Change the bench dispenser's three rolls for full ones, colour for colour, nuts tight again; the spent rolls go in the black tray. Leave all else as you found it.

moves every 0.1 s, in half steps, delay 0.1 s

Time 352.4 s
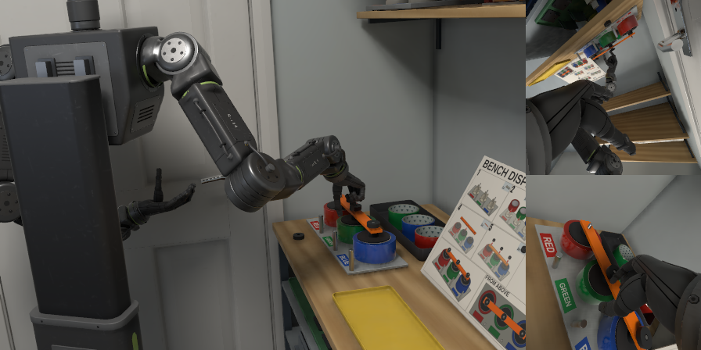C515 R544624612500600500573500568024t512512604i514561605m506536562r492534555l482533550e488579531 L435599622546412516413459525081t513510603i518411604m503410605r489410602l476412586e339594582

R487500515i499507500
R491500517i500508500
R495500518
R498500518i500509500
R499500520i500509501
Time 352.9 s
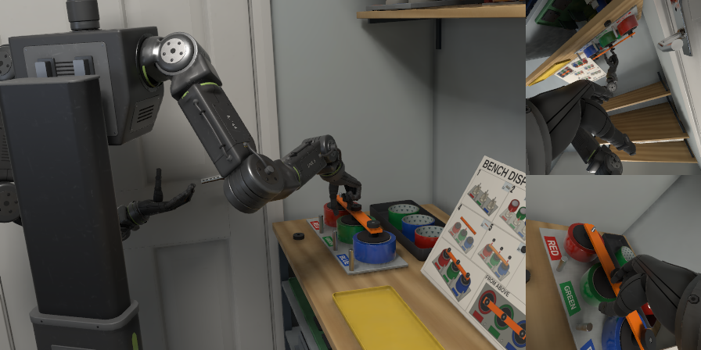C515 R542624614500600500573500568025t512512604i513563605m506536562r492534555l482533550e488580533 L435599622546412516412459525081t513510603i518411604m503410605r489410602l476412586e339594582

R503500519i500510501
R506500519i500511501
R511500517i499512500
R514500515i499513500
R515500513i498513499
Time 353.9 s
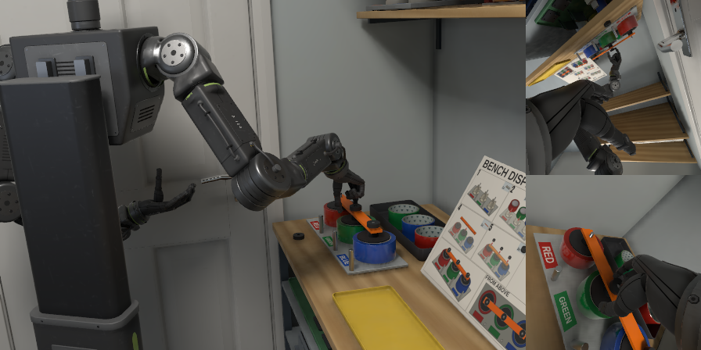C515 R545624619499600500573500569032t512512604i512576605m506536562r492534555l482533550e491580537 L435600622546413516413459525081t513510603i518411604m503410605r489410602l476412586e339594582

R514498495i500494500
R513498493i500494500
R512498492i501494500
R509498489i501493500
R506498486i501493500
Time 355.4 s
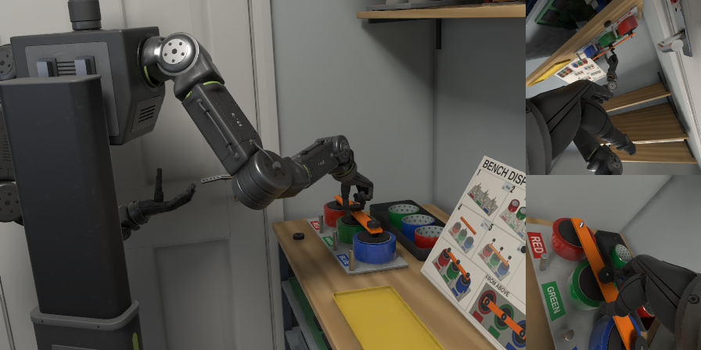C515 R549624613500600500573500568026t512512604i511566605m506536562r492534555l482533550e491578534 L435600622546413516413459525081t513510603i518411604m503410605r489410602l476412586e339594582

R478498493
R479500495i502496500
R479500498i502499500
R482500501i501502500
R483500505i501504500
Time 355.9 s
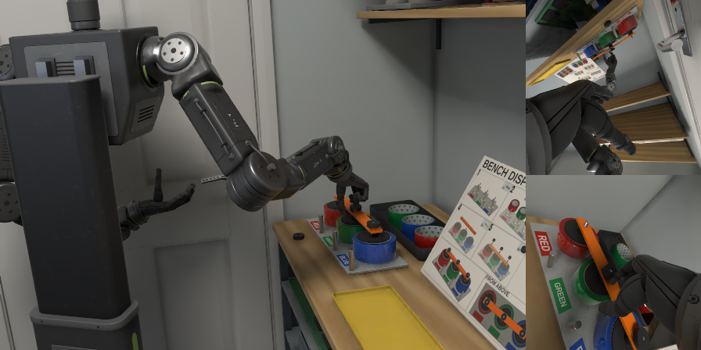C515 R546624611500600500573500568023t512512604i514559605m506536562r492534555l482533550e489578532 L435600622546412516412459525081t513510603i518411604m503410605r489410602l476412586e339594582

R484500506i500505500
R483500508i500506501
R484498509i499507501
R485498514i499507501
R488500516i499507501
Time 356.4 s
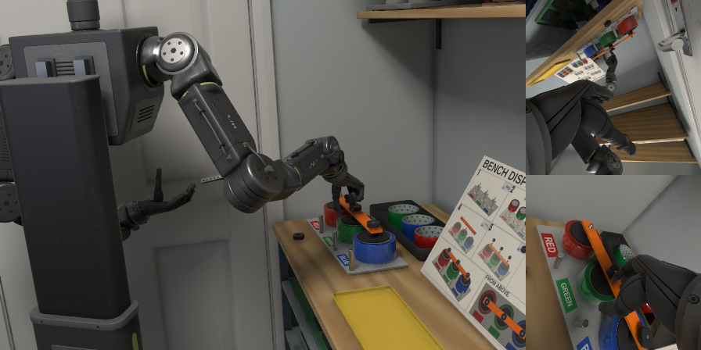C515 R543624612500600500573500568025t512512604i513563605m506536562r492534555l482533550e488579532 L435599622546412516413459525081t513510603i518411604m503410605r489410602l476412586e339594582

R492500518i500507500
R495500518i500508500
R496500520i500509500
R501500518
R503500519i500511500
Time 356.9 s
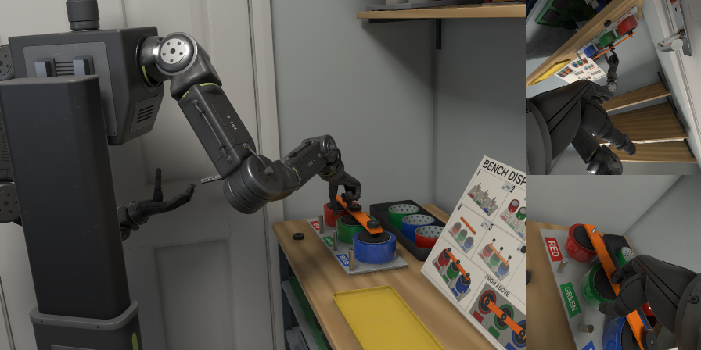C515 R541624615500600500573500568025t512512604i513562605m506536562r492534555l482533550e488580533 L434599622546412516412459525081t513510603i518411604m503410605r489410602l476412586e339594582

R509500519i500512500
R511500517i499513500
R514500515499500499500i498513500
R515500511i497512500
R517500506
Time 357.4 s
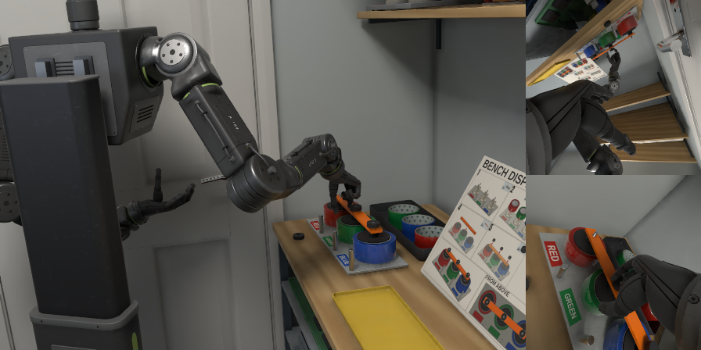C515 R542624618500600500573500569028t512512604i514570605m506536562r492534555l482533550e489581536 L434600622546412516412459525081t513510603i518411604m503410605r489410602l476412586e339594582

R517500504
R518498502i498501500
R516498499i498498500
R516498496i498495500
R513498493i499494500
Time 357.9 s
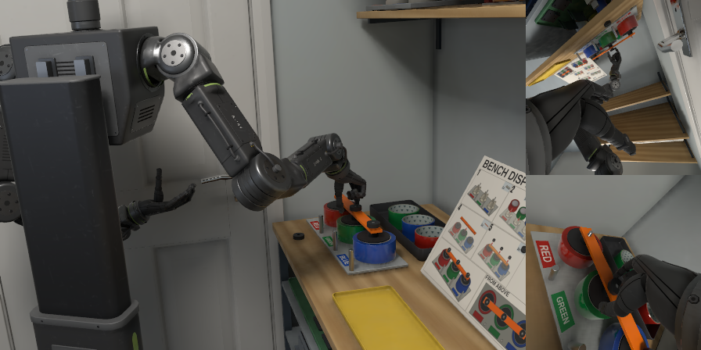C515 R546624619500600500573500569031t512512604i511575605m506536562r492534555l482533550e491581538 L435600622546413516413459525081t513510603i518411604m503410605r489410602l476412586e339594582

R513498493i500493500
R510498491i501493500
R509498486i501493499
R506498483i500493499
R505498482i500492499
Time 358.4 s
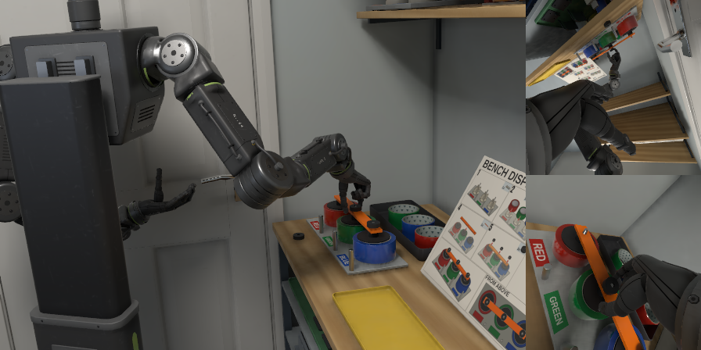C515 R549624618500600500573500569029t512512604i512571605m506536562r492534555l482533550e493580538 L435600623546413516413459525081t513510603i518411604m503410605r489410602l476412586e339594582

R502498482
R499498482i501491500
R494498481i501491500
R491498481i501490500
R489498483i501490500
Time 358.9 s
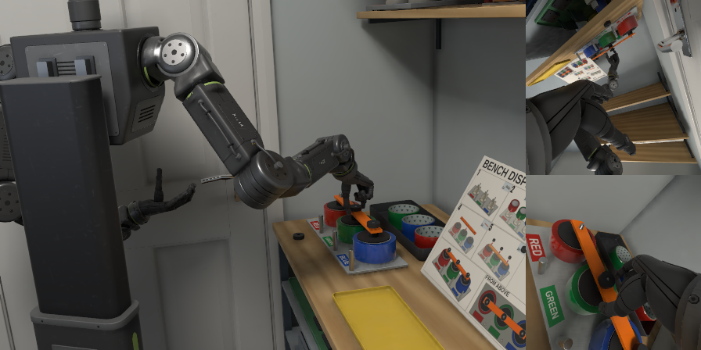C515 R550624615500600500573500568028t512512604i512570605m506536562r492534555l482533550e492579536 L435600622546413516413459525081t513510603i518411604m503410605r489410602l476412586e339594582

R486498485i501489500
R484498488
R481498488i502491499
R481498491i503492499
R479498492i503494499
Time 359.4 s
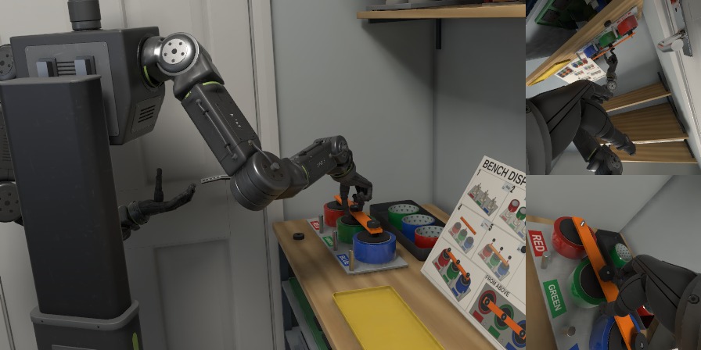C515 R548624612500600500573500568025t512512604i512563605m506536562r492534555l482533550e491579533 L435600622546413516413459525081t513510603i518411604m503410605r489410602l476412586e339594582

R480500496i502497500
R480500499i501500500
R481500503i501503501
R483500505i500506501
R483500505i499507500
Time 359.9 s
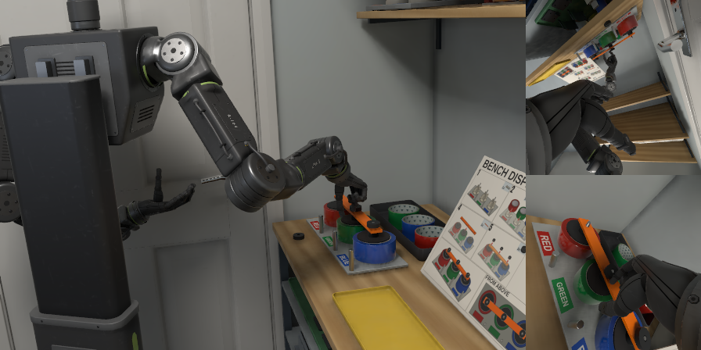C515 R545624611500600500573500568023t512512604i514560605m506536562r492534555l482533550e488579532 L435600622546412516412459525081t513510603i518411604m503410605r489410602l476412586e339594582

R483500508i499507500
R485500511i499507500
R488500516i499507500
R489500518i500507500
R492500518i500508501
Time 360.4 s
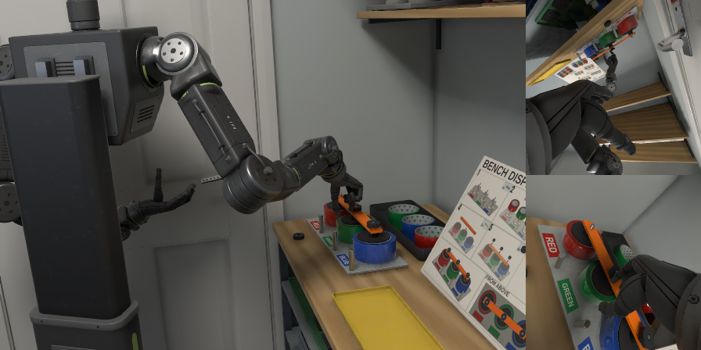C515 R542624613500600500573500568025t512512604i512563605m506536562r492534555l482533550e487580532 L435599622546412516412459525081t513510603i518411604m503410605r489410602l476412586e339594582

R494500520i500509501
R499500520i500510501
R503500519i500511500
R506500519
R509500519i500513500
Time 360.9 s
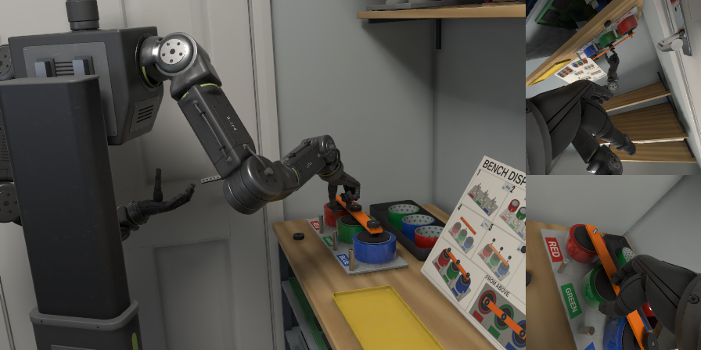C515 R541624616500600500573500569025t512512604i513562605m506536562r492534555l482533550e488581534 L434599622546412516412459525081t513510603i518411604m503410605r489410602l476412586e339594582

R512500516i499514500
R515500513i499514500
R517500509i498511499
R518500505
R517498504i497503499
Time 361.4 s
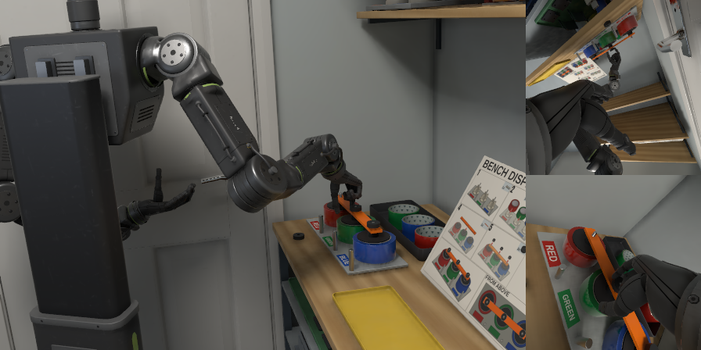C515 R543625619500600500573500569030t512512604i514574605m506536562r492534555l482533550e489581537 L435600622546413516412459525081t513510603i518411604m503410605r489410602l476412586e339594582

R517498501i497500500
R516498499i497497501
R513498496i499495501
R513498496i500493501
R512498492i501493500
